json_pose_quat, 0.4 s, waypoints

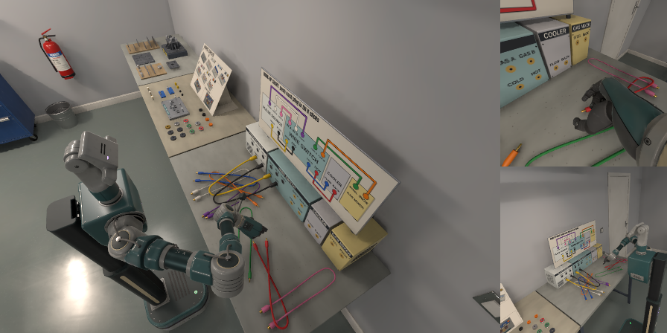R 545 -194 966, 49 21 -85, 41 -91 1, 25, tips 15 19 124, 15 76 125, 6 43 74, -10 40 66, -21 39 60. Base. Camera 259 -613 1979, 31 57 -76, 88 -47 1
{"arm": {"position": [0.545, -0.194, 0.966], "rotation": [0.053, -0.940, -0.202, -0.271], "gripper": 0.025, "thumb": [0.015, 0.019, 0.124], "index": [0.015, 0.076, 0.125], "middle": [0.006, 0.043, 0.074], "ring": [-0.010, 0.040, 0.066], "little": [-0.021, 0.039, 0.060]}, "base": [0.000, 0.000, 0.000]}

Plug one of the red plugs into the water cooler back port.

{"arm": {"position": [0.552, -0.237, 0.948], "rotation": [0.098, -0.884, -0.373, -0.266], "gripper": 0.013, "thumb": [0.015, 0.029, 0.123], "index": [0.016, 0.064, 0.124], "middle": [0.007, 0.043, 0.074], "ring": [-0.010, 0.040, 0.065], "little": [-0.021, 0.040, 0.059]}}
